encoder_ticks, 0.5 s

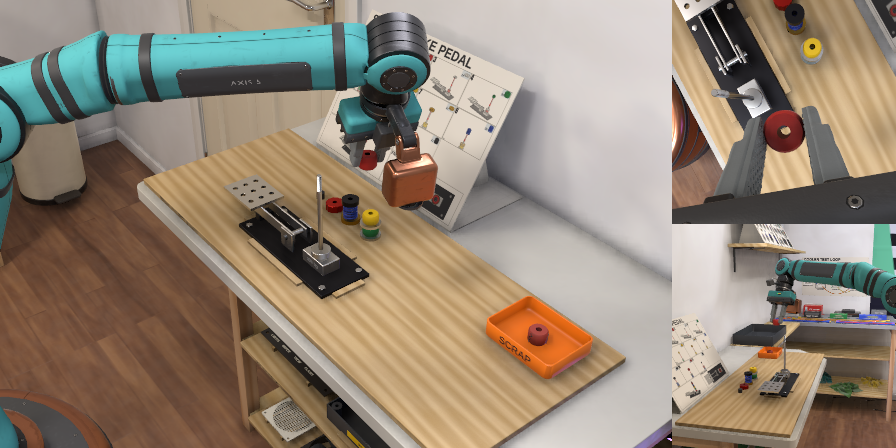R joints 56 16 71 24 100 74, 538 -553 244, 26 33 -91, 80 -61 0, 29. Camera -416 -1116 887, 69 45 -57, 54 -84 -1
2687,2228,2861,2319,3187,2887,29

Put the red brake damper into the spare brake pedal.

2658,2172,2943,2294,3219,2738,0
